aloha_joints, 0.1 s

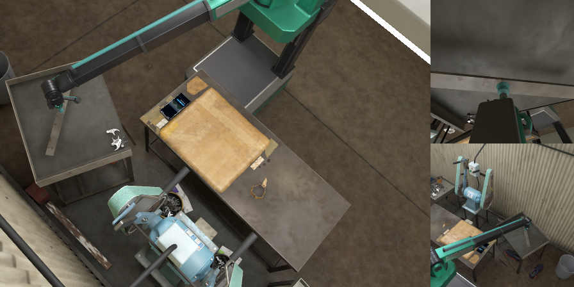R joints 19 74 293 293 0 -74 11, 1020 -326 72, 0 0 -100, -50 -87 0, 0. Torso joints 538. Camera 1281 562 1755, -36 -15 -92, -68 72 15
[0.324, 1.291, 0.293, 0.293, -0.002, -1.292, 0.198, 0.00, 0.538]

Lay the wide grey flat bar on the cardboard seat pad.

[0.324, 1.299, 0.291, 0.291, -0.002, -1.299, 0.198, 0.00, 0.538]
